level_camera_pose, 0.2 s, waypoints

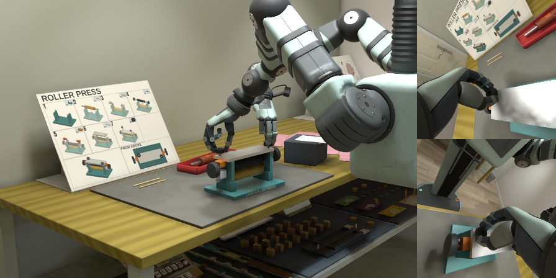R 163 358 1577, -1 100 0, 9 0 -100, 18, tips 11 24 104, 20 53 105, 6 55 106, -9 37 46. L 25 359 1505, 0 100 -1, 97 0 -25, 18, tips 13 -24 104, 20 -54 106, 5 -55 106, -9 -36 47. Base. Camera 493, 0 22 98, 100 2 0
R541589644499600500509500400018t500500500i500500500m500500500r500500500 L506590626500600499597500475018t500500500i500500500m500500500r500500500 B500500500

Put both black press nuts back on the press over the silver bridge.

R541590644499600500508500400003t500511497i499496499m499492497r500499501 L506590626500600499597500475003t500488497i499504499m500507497
